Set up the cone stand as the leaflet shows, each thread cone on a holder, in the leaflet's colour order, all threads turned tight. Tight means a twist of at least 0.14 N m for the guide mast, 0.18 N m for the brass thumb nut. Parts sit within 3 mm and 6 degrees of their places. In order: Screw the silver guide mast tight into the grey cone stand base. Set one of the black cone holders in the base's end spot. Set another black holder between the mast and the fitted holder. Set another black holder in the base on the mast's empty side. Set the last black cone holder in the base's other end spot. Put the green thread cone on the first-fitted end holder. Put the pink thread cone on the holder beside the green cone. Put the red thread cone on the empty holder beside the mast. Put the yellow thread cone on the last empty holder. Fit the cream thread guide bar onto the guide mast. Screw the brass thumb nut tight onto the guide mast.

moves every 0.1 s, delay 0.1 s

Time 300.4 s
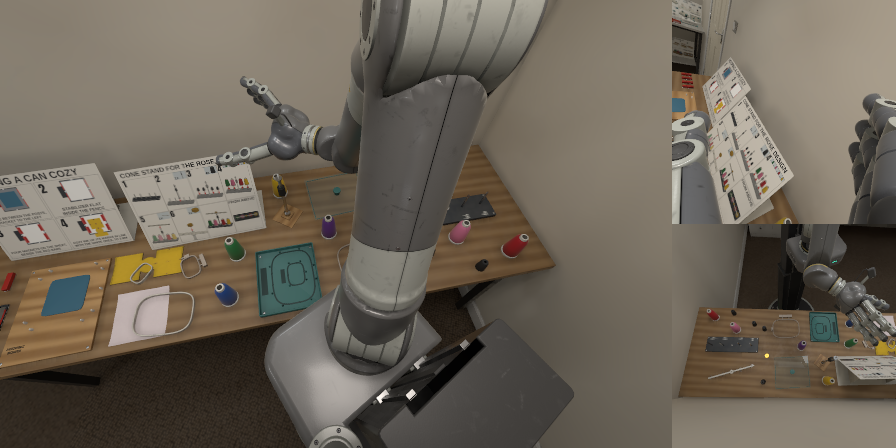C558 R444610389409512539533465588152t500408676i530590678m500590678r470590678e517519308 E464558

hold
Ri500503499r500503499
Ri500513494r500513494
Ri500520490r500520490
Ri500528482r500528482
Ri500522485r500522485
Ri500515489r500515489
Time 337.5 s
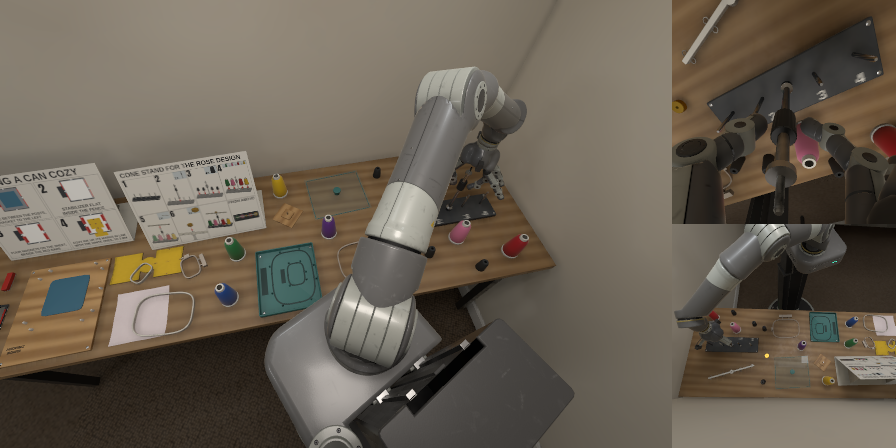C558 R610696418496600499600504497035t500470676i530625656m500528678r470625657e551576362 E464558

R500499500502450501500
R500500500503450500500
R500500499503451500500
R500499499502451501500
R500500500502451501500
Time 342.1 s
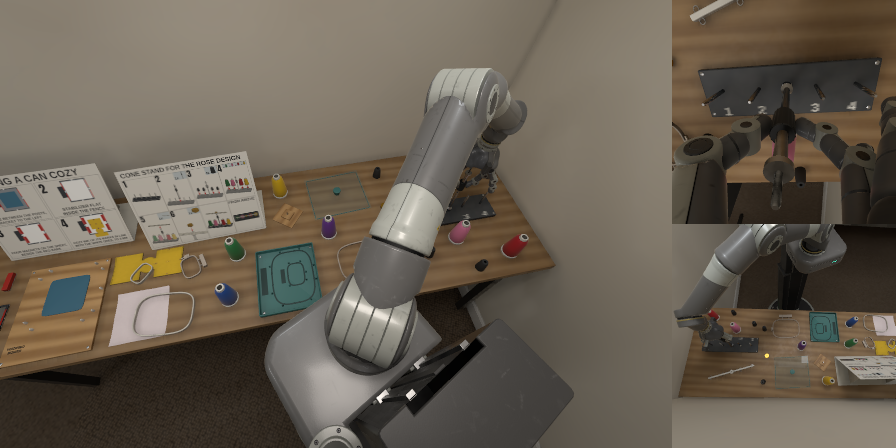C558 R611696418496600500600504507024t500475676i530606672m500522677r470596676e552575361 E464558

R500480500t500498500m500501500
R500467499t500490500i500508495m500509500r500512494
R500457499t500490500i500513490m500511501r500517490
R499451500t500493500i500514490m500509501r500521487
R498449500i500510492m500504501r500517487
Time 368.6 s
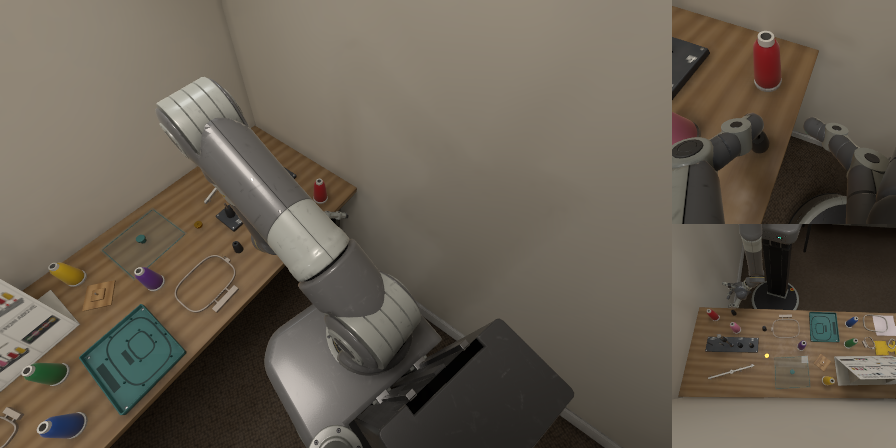C558 R472714397527563573595497468043t500466676i530625657m500532678r470625657e447573341 E464558

R491519501
R497511500
R500503499500499500500
hold
hold
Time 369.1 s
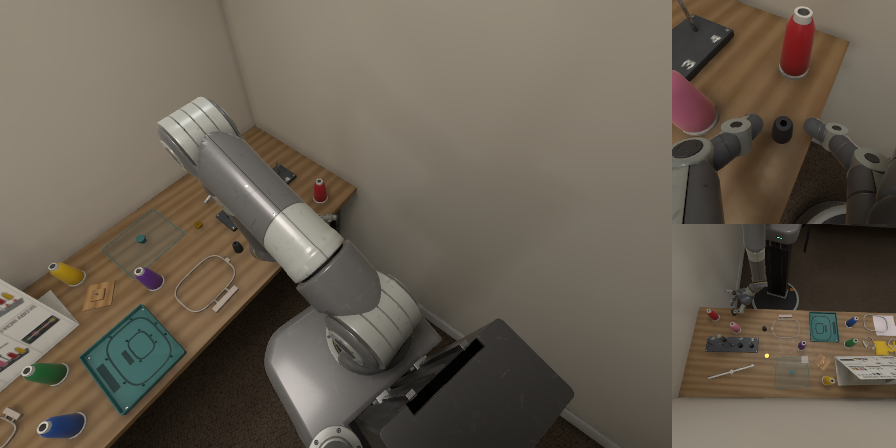C558 R468720397522563575597497474043t500466676i530625657m500532678r470625657e445578342 E464558

hold
R500500500
R500503501t500502500m500496499
R501508503t500505499i500498502m500492498r500497503
R501513506t500502499i500499500m500497499r500499500
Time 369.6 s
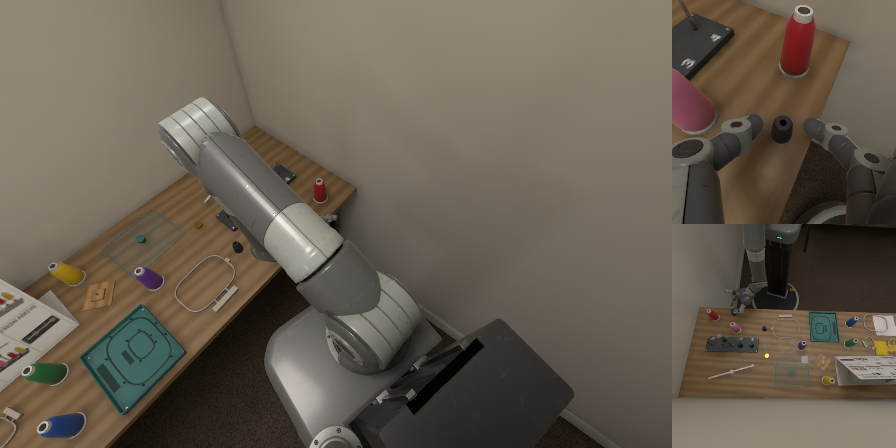C558 R468722398522563574597497474036t500468676i530624658m500527677r470624658e445580343 E464558

R502517508t500505499i500498502m500494499r500498502
R502517507500501500500t500500501i500501499m500503501r500501499
R502513505i500504496r500505496
R501507503i500503497r500504497
Rt500499500i500503497
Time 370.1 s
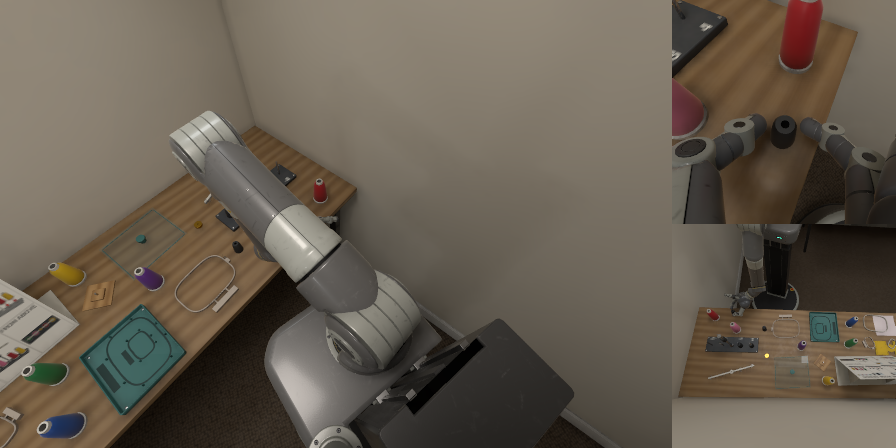C558 R469729401523563574596497473037t500469676i530622659m500529678r470624657e445587346 E464558

Ri500504496
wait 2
Rt500505500i500503497m500495500
hold
Rt500505500m500495500
Rt500505500m500495500
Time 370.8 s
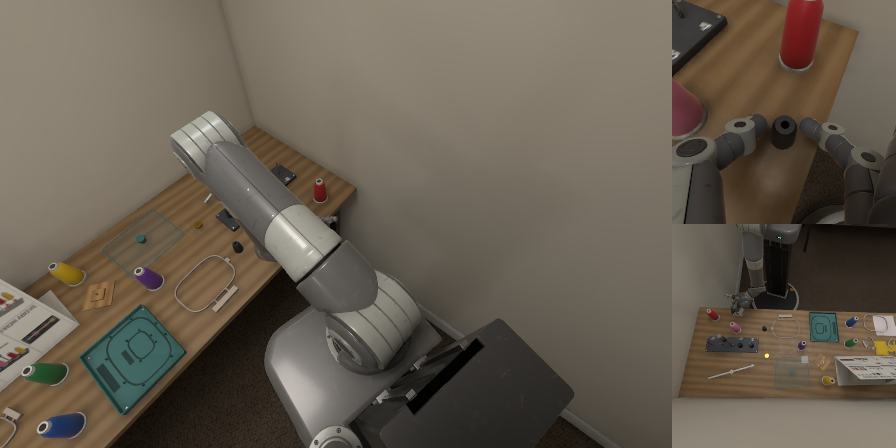C558 R469729401522563574596497473031t500472676i530621660m500525678r470624658e445587346 E464558

Rt500505500m500495500
Rt500505500m500495500
Rt500501499m500498499
Rt500504498i500502498m500493497r500499501
Rt500507497i500498502m500488495r500495504
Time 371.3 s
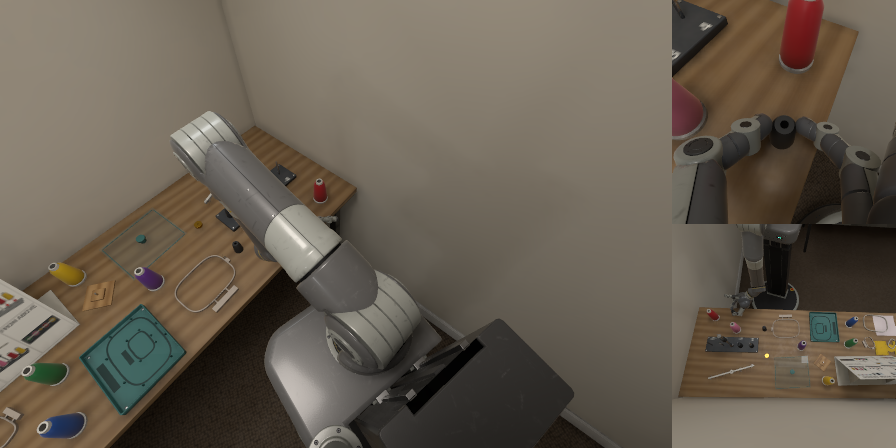C558 R469729401522563574596497473023t500475676i530620661m500522678r470623658e445587346 E464558

Rt500508497i500494505m500487495r500491508
R500495500t500508497i500493506m500488496r500491507
R500486500i500492506r500492506
R500476501500499500500t500508498i500494505r500492506
R500469502500497500500i500495503r500492505
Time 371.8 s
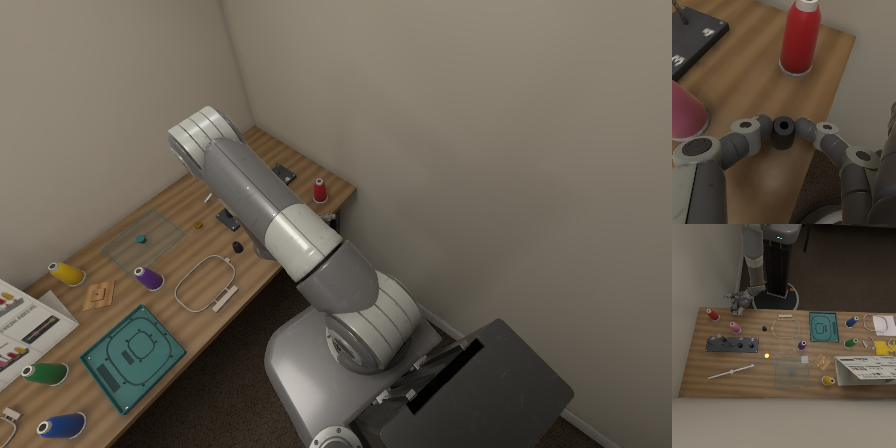C558 R468723401522563575597497474022t500476675i530611668m500521677r470612667e446581344 E464558

R501470505500494500500r500492505e515470499
R501477508500489500500r500496503
R501483510500486500500r500495503
R501484512500484500500
R500483513500482500500r500501499
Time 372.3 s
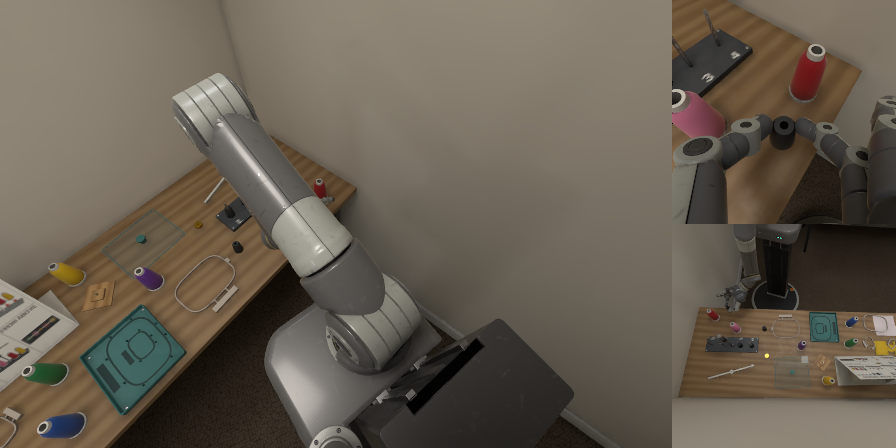C558 R468710407503563577600497499022t500476676i530602674m500521677r470599676e456569347 E464558

R501483513500482501500
R502484513500482501500
R501483513500482501500
R499483514500482500500
R498485515500482500500
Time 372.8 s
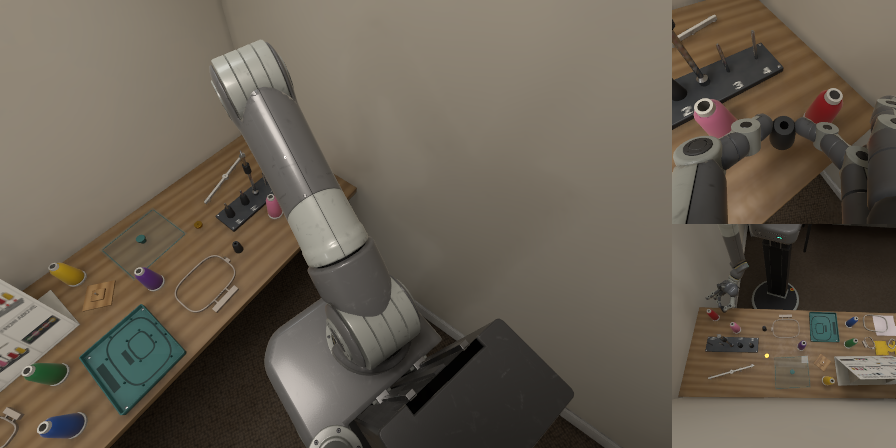C558 R467700414477563574594497533022t500476676i530602674m500521677r470603674e472560352 E464558

R495487517500482501500
R492488519500482501500
R488490521500482500500e519496505
R483493523499482500500e515500506
R478495525499482501500e513504508
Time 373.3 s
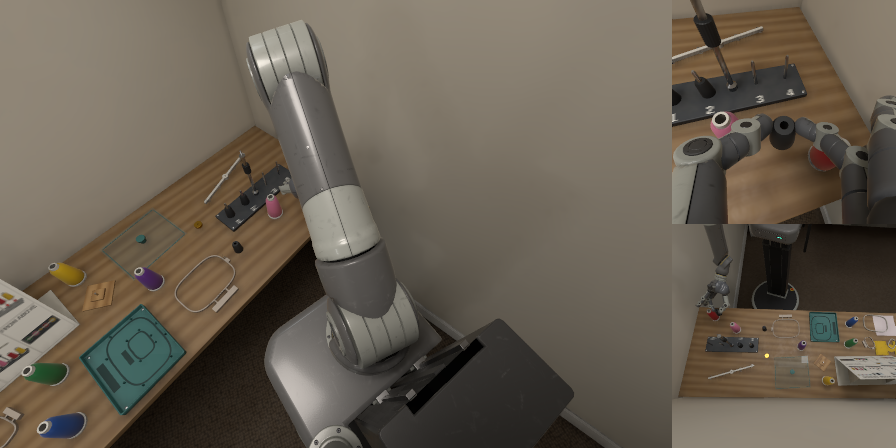C558 R461695424455563563580497560022t500476676i530602674m500521677r470603674e483556355 E464558

R476497527500482501500e510509510
R472499528500482500500e507513512
R467501530500482500500e504517513
R465503532500482500500e500524515
R462504533500482500500e497529516
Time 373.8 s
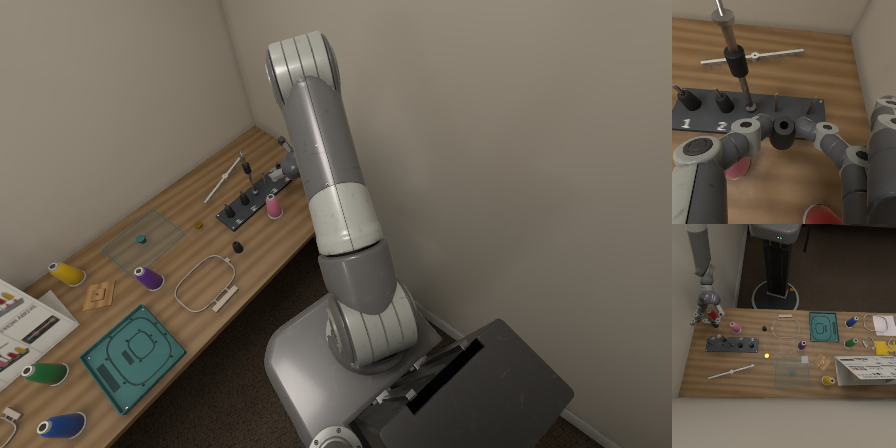C558 R442695441434563542552497586022t500476676i530602674m500521677r470603674e486565362 E464558

R464506531500484500500e495532515
R468510526500487500500
R477514518500491500500
R488516510500495501500
R495513503
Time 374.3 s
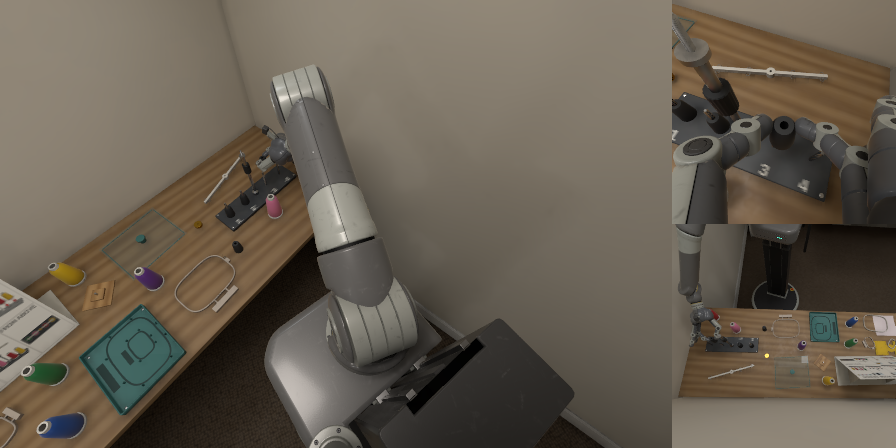C558 R429702452428563528534498594022t500476676i530602674m500521677r470603674e484582369 E464558

R498506501
R499501500
hold
hold
R498502497
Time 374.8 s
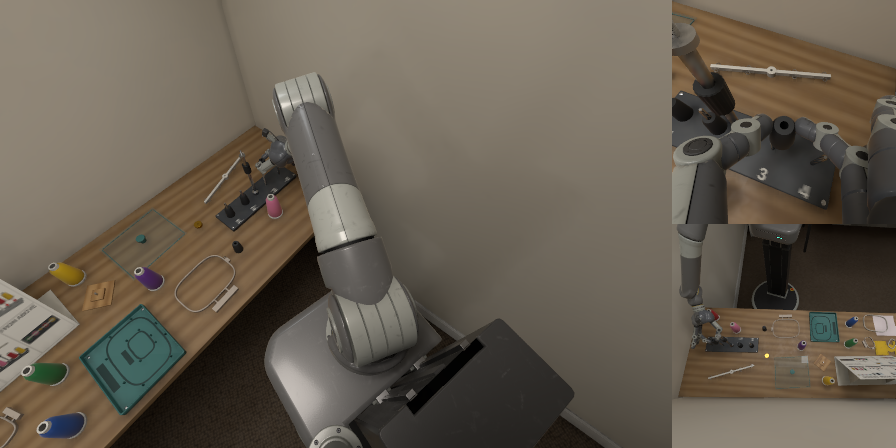C558 R429703452428563528535498594022t500476676i530602674m500521677r470603674e484584369 E464558

R497504494
R496506494
R496506495500500499500
R498508496
R499510498
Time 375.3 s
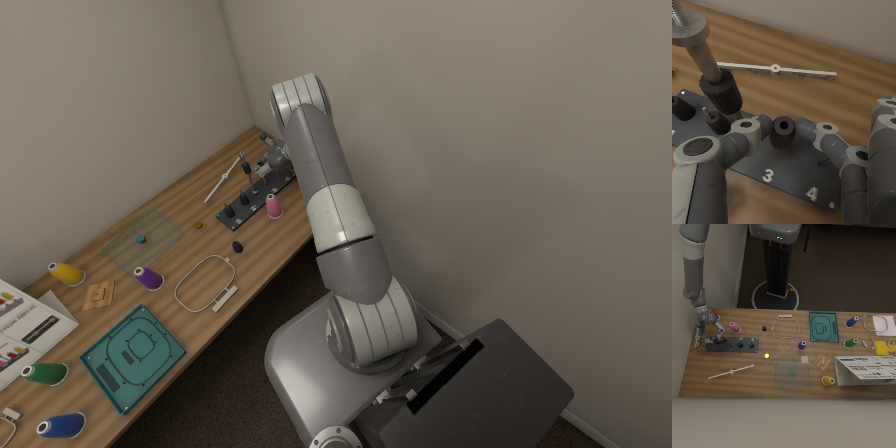C558 R427707449428563528535497594022t500476676i530602674m500521677r470603674e483584369 E464558

R500514499
R500518500
R500524500
R500529500
R500527500
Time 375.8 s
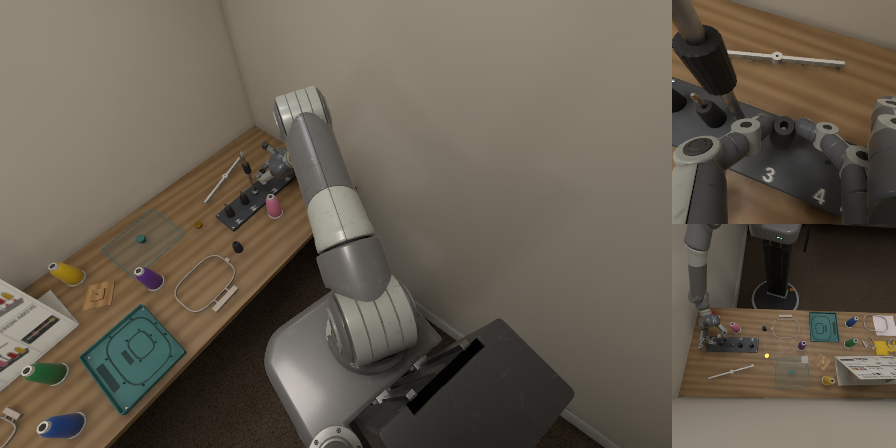C558 R427720449428564528534498594022t500476676i530602674m500521677r470603674e483594372 E464558

R500521500
R501513500
R501507500t500506498i500505497m500491498r500504497
R500504500t500502499i500502499m500497499r500502499
Rt500499500i500501500m500501500r500501500
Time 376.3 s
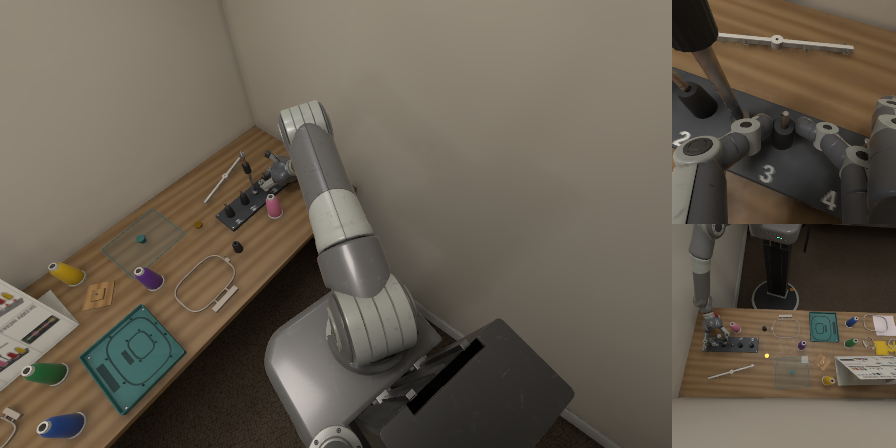C558 R427725449428563528535497594023t500476676i530603673m500522678r470602674e483601373 E464558

Rt500498500m500502500
Rt500496500i500499501m500503500
Rt500495500i500498501m500504500r500499500
Rt500494500i500510493m500505500r500511493
Rt500496500i500514490r500514491
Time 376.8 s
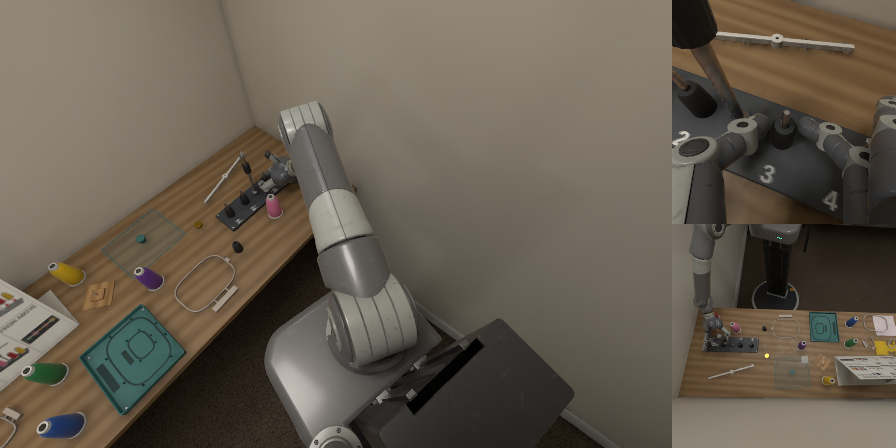C558 R427726449428563528535497594033t500471676i530600675m500527678r470604673e483601373 E464558

Ri500515490r500513491
R501498500t500496500i500518487m500504500r500508494
R505492498t500497500i500513490r500508493
R509483495i500507494r500508493e501482498
R512473488i500505496e502469495
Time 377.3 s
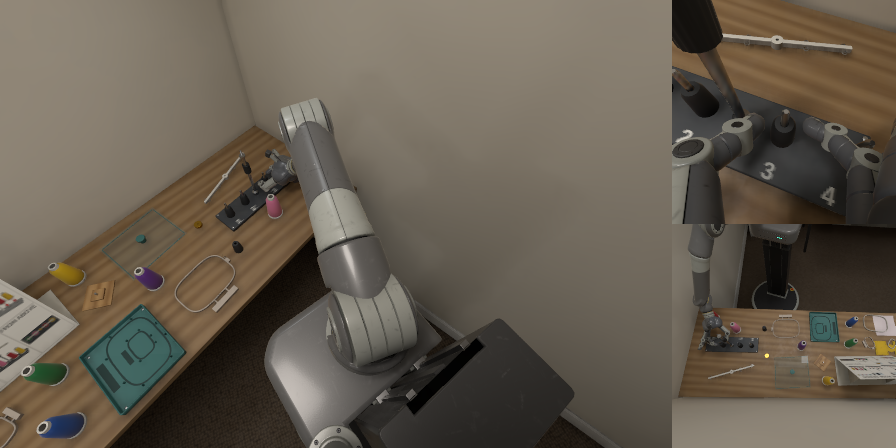C558 R429722448428563528535497594042t500466676i530620661m500531678r470619662e484596372 E464558

R512466479500499500500i500504496e504458491
R507466468e502457488
R500471460r500505496e499459485
R493478455500498500500e497465485
R490483453500497500500e494470484
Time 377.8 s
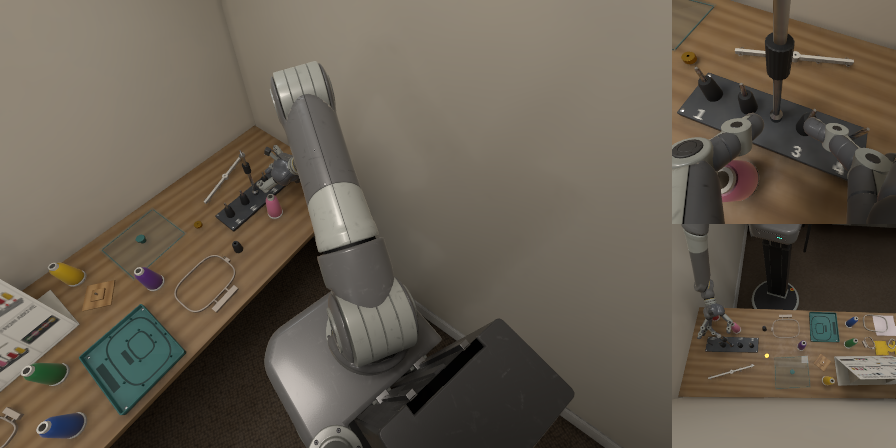C558 R431704427428563528533496594043t500466676i530624657m500532678r470624658e484574365 E464558

R491485451e493473484
R492486451499498501500e495474484
R494485451e496476483
R495486450499498500500
R495488450499497500500
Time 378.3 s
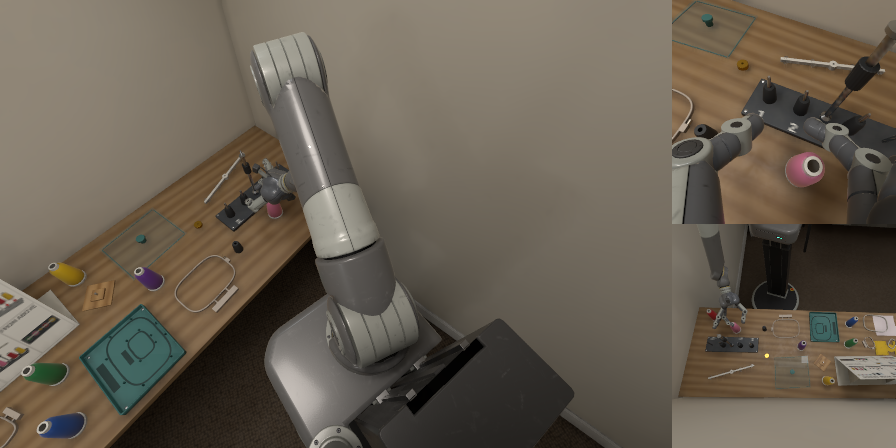C558 R428697402427563526532497595043t500466676i530624657m500532678r470625657e481558355 E464558

R495492450
R495501451500498500500
R491512454500498500500e485505498
R486526464499498501500e479521507
R483537475499498501500
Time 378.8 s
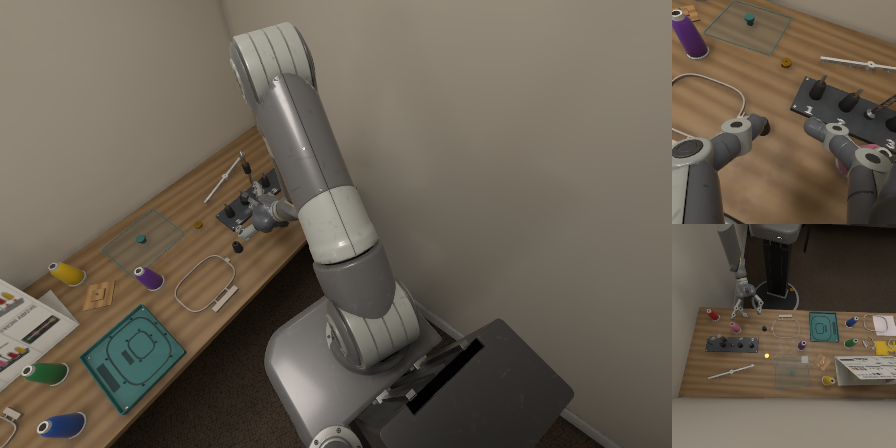C558 R423703376426563523528497596043t500466676i530624657m500532678r470625657e474559353 E464558

R482541487
R483539496
R487531499e485530508
R491521501
R496510501
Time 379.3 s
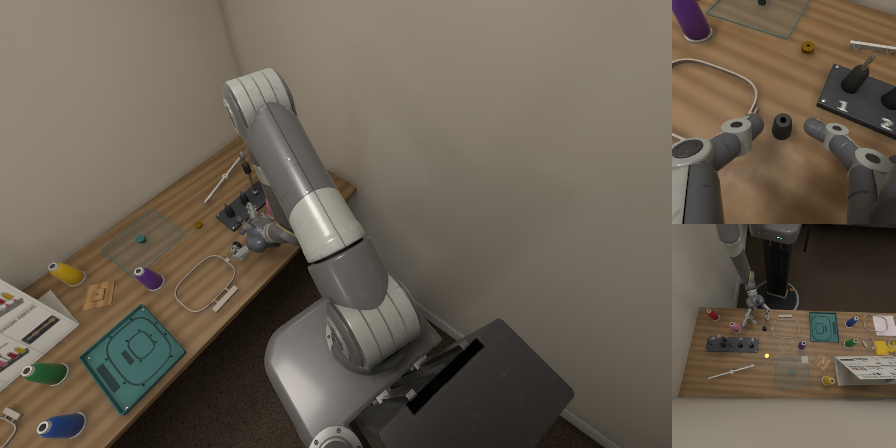C558 R415720373425563522527498596043t500466676i530624657m500532678r470625657e466577359 E464558

hold
hold
hold
R497505501t500502500m500498500
R494511502t500503499i500499501m500496499r500499501
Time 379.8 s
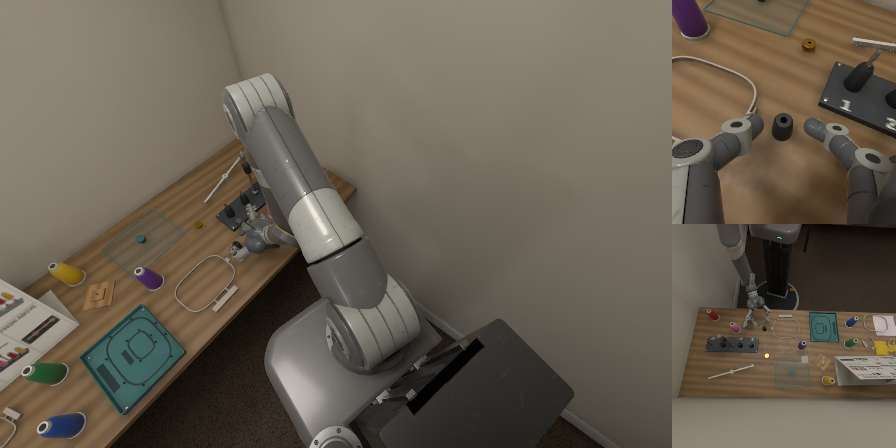C558 R415721374425563523527497596042t500466676i530624657m500532678r470625657e466579359 E464558

R492516502500500499500t500502500i500501500m500498500r500500499
R491517503t500503499i500499501m500496499r500499501
R492515502t500499501i500501500m500501501r500501499
R495510501t500503500i500499501m500496500r500499501
R498505500t500500501i500502498m500501501r500500499
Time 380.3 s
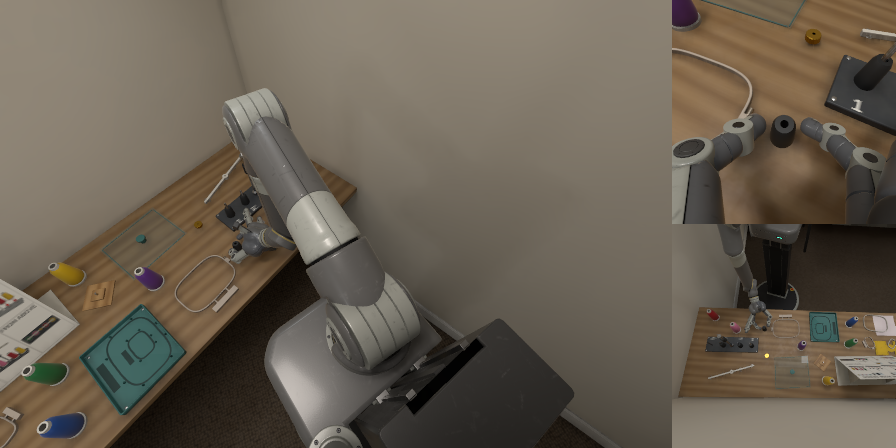C558 R410729375426563523527497596036t500469676i530624658m500528678r470624658e463586360 E464558

R499501500r500500499
Rt500499500r500501499
Ri500502498
Rt500505500i500502498m500496500
Rm500495500
Rm500495500
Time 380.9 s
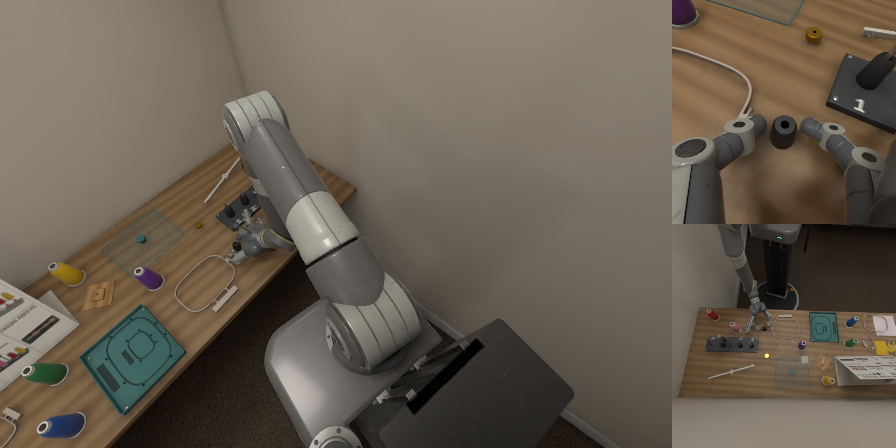C558 R410729375426563523527497596032t500471676i530622660m500526678r470625657e463587360 E464558

Rt500505500m500495500
Rt500505500m500495500
Rt500505500m500495500
Rt500501499m500497499
Rt500504498i500501499m500492497r500497503
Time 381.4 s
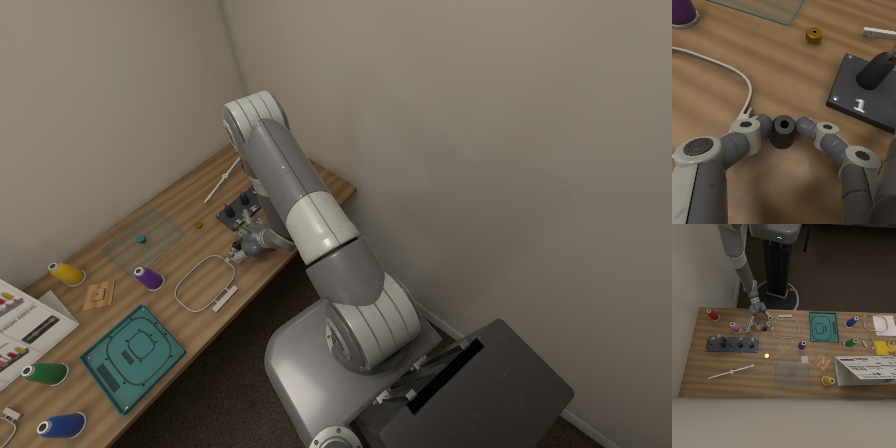C558 R410729375426563523527497596024t500476676i530622660m500523679r470624657e463587360 E464558

Rt500507497i500497503m500487495r500493506
Rt500509497i500493506m500487495r500493506
R500498500i500491507m500487495r500492506
R500489500i500492506r500492506e498490495
R500478500i500494505r500492506
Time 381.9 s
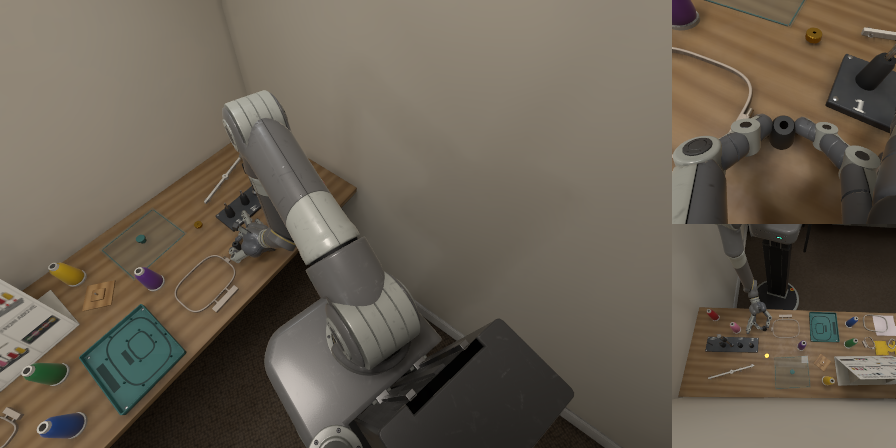C558 R410726375426563523527497596022t500476676i530612667m500521678r470614666e462585359 E464558

R500465502i500495503r500492505
R502455506r500492505
R505452513500501500500r500492505e514454484
R508454521500502500500r500492505e516458484
R511462532500503500500r500492504e521468490
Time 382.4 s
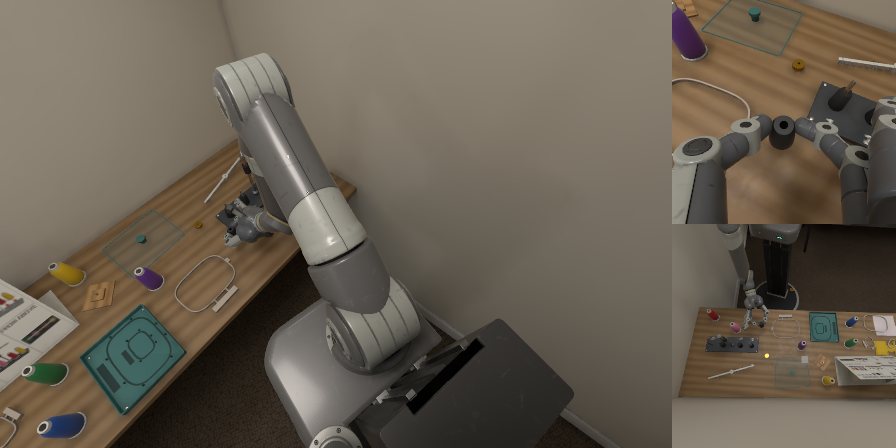C558 R412704381427563524529497596022t500476676i530602674m500521678r470603672e469562352 E464558

R516471541500504500500e523479496
R519481545500504500500e521489502
R521488547500504500500r500496501e519497507
R522491548500504501500e517501510
R523492548500504500500
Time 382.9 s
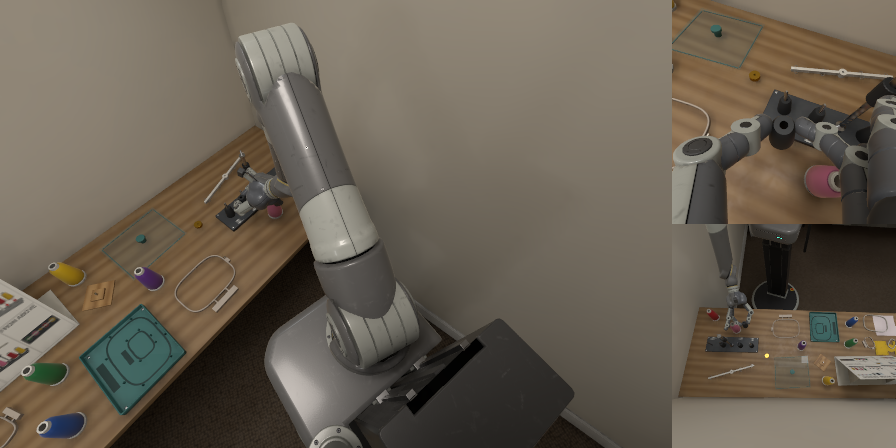C558 R424693408429563530537497593022t500476676i530602674m500521678r470594676e480557353 E464558

R525493547500504500500
R526494546500505500500
R527494545500505500500e513506509
R526493545501505500500e511507508
R526495545501504500500e512510510
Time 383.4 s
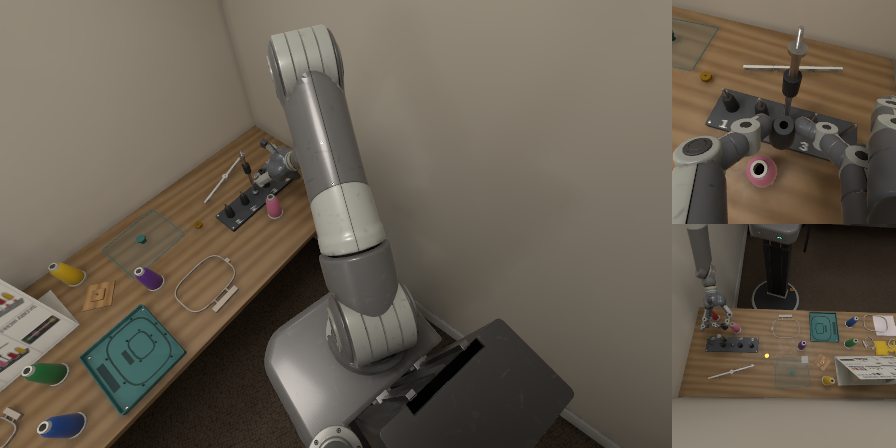C558 R438690432431563536544497590022t500476676i530602674m500521678r470594676e489560359 E464558

R524499546500504500500
R518507548500505500500
R509517546500504500500
R496525539501503500500
R486529531
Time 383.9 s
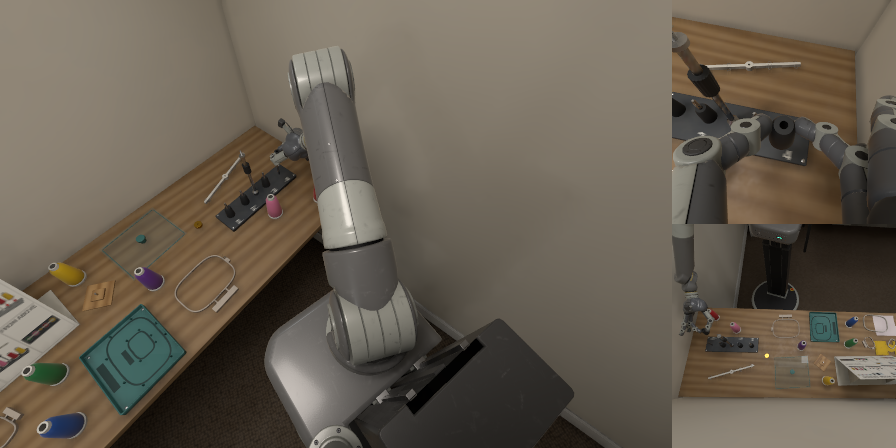C558 R445696457434563540550498587022t500476676i530602674m500521678r470594676e492575368 E464558

R484526520501502500500
R487518511
R492508504
hold
R499500500
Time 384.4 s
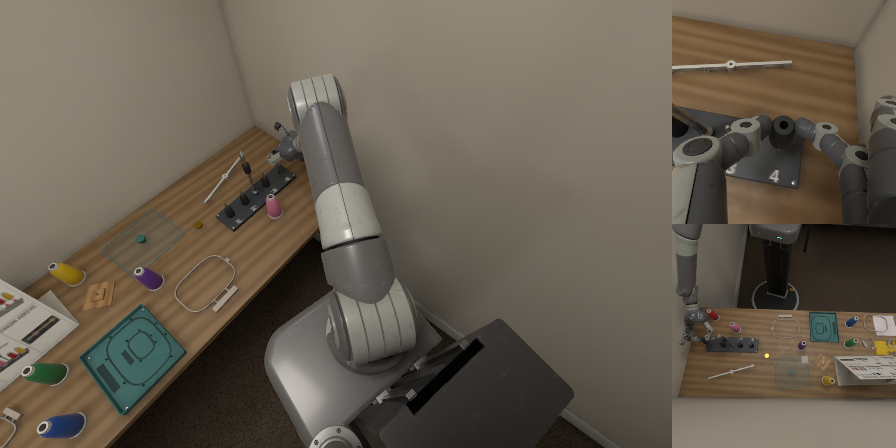C558 R439705463434563541551497586022t500476676i530602674m500521678r470594676e490585371 E464558

hold
R500501500
R499504500
R499509501500500499500
R500512501
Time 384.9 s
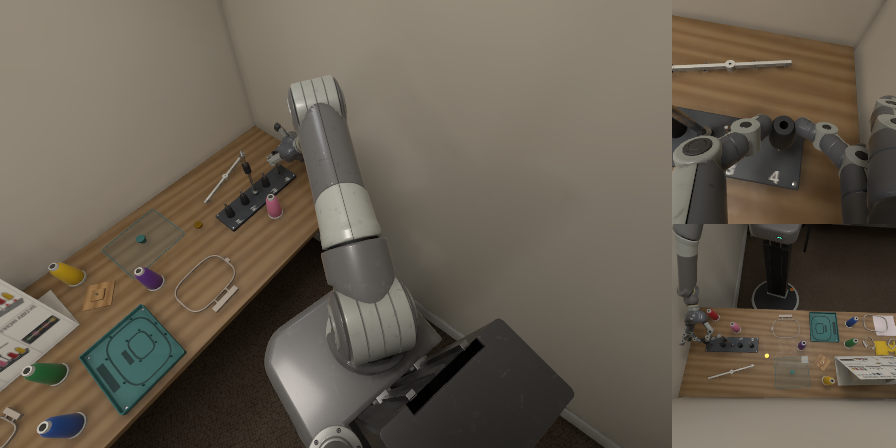C558 R439707464435564541551497586022t500476676i530602674m500521678r470594676e490587372 E464558

R500515500
R500523500
R500530500e498526505
R501531500e498526504
R500526500e500522503
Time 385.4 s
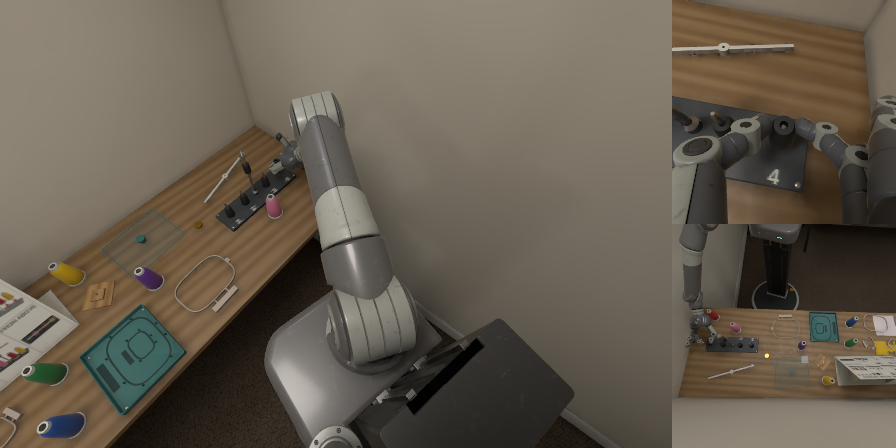C558 R439720464435564541551497586022t500476676i530602674m500521678r470594676e489598374 E464558

R500517500e499516502
R500510500t500507498i500505497m500491497
R500505499t500502499i500502499m500497499
Rt500499500i500501500m500501500
R500501500t500498500m500502500
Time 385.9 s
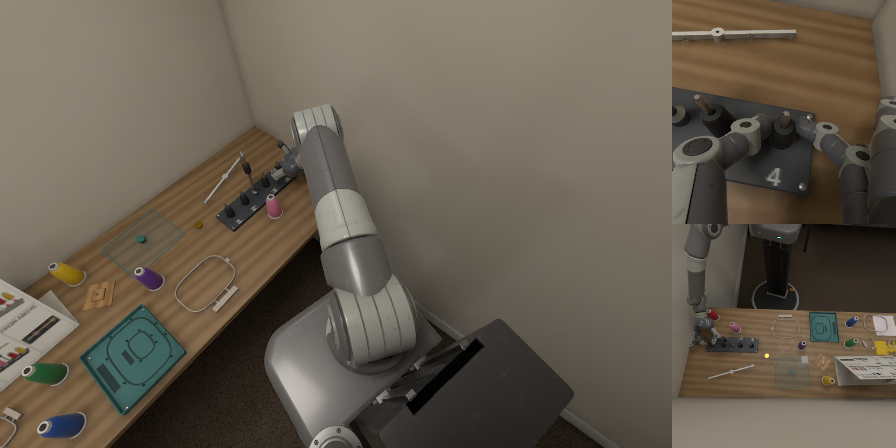C558 R439726464435564541551497586024t500475676i530603673m500522678r470594676e489604375 E464558

Rt500496500m500503500
Rt500495500i500499501m500504500
Rt500494500i500511493m500506500r500513493
Rt500496500i500512492r500517491
Ri500517488r500522488
